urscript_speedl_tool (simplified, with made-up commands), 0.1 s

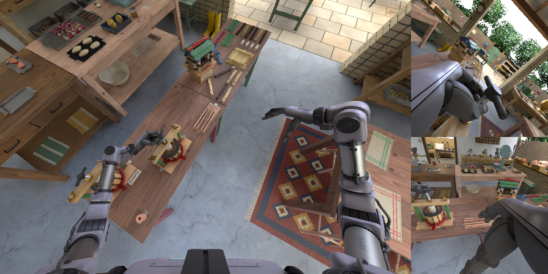R 292 523 245, -42 87 -25, -51 0 86, 96, tips 15 -12 123, 26 105 124, 5 106 125, -16 106 122, -40 102 103. L -242 701 262, 98 18 1, 1 0 -100, 8, tips 15 -35 124, 21 -58 125, 5 -58 125, -12 -43 55, -28 -40 51. Base. Head 0 69. Camera 981, 0 93 36, 100 0 0

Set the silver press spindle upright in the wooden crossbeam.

right: speedl(in_tool([0.000, 0.000, 0.000, 0.00, 0.00, 0.00]), a=5)
right: rq_move(0)
right: set_thumb([0.000, 0.000, 0.000])
right: set_index([0.000, 0.000, 0.000])
right: set_middle([0.000, 0.000, 0.000])
right: set_ring([0.000, 0.000, 0.000])
right: set_little([0.000, 0.000, 0.000])
left: speedl(in_tool([-0.002, -0.006, -0.001, -1.15, 0.01, 0.23]), a=5)
left: rq_move(255)
left: set_thumb([0.000, 0.000, 0.000])
left: set_index([0.000, 0.000, 0.000])
left: set_middle([0.000, 0.000, 0.000])
left: set_ring([0.000, 0.000, 0.000])
left: set_little([0.000, 0.000, 0.000])
set_base([0.000, 0.000, 0.00])
set_head([0.00, 0.00])
